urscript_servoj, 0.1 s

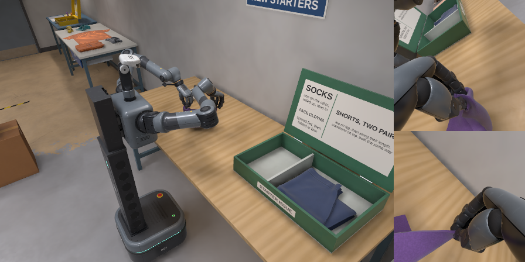R joints 87 71 -76 125 67 -66 67, 567 -81 204, 0 1 -100, 97 24 0, 0, tips 15 45 121, 24 52 124, 6 58 125, -13 49 121. L joints 116 84 -97 141 114 -39 1, 410 38 208, 0 0 -100, -29 96 0, 0, tips 17 -44 122, 25 -59 126, 6 -55 124, -13 -50 121. Torso joints 569. Base. Camera -310 -1376 1076, 40 72 -56, 85 -52 -6
servoj([1.5248, 1.2374, -1.3296, 2.1786, 1.1709, -1.1516, 1.1710]) # right
rq_move(255) # right
set_thumb([0.015, 0.045, 0.121]) # right
set_index([0.024, 0.052, 0.124]) # right
set_middle([0.006, 0.058, 0.125]) # right
set_ring([-0.013, 0.049, 0.121]) # right
servoj([2.0285, 1.4625, -1.6948, 2.4644, 1.9821, -0.6844, 0.0167]) # left
rq_move(255) # left
set_thumb([0.017, -0.044, 0.122]) # left
set_index([0.025, -0.059, 0.126]) # left
set_middle([0.006, -0.055, 0.124]) # left
set_ring([-0.013, -0.050, 0.121]) # left
set_torso([0.569])
set_base([0.000, 0.000, 0.0000])

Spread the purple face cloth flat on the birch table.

servoj([1.5606, 1.2736, -1.2882, 2.1564, 1.2586, -1.2014, 1.1378]) # right
set_thumb([0.023, 0.077, 0.102]) # right
set_index([0.022, 0.031, 0.113]) # right
set_middle([0.006, 0.044, 0.118]) # right
set_ring([-0.013, 0.050, 0.121]) # right
servoj([2.0831, 1.4680, -1.6838, 2.4352, 1.9353, -0.7258, 0.1946]) # left
set_thumb([0.023, -0.078, 0.101]) # left
set_index([0.023, -0.031, 0.112]) # left
set_middle([0.006, -0.044, 0.119]) # left
set_base([0.000, 0.000, -0.0003])
